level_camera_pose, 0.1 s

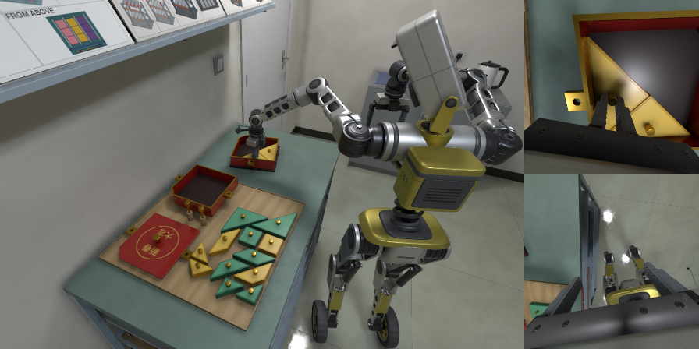R 488 511 972, 0 100 0, 100 0 -6, 110. L -20 761 1103, -2 100 2, 41 -1 91, 15. Base. Camera 1664, 1 62 78, 100 -2 0
R622628493500600500600500494110 L495690526498600502541499591015 B500500500

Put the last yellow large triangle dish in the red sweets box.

L495690526498600502541499591030
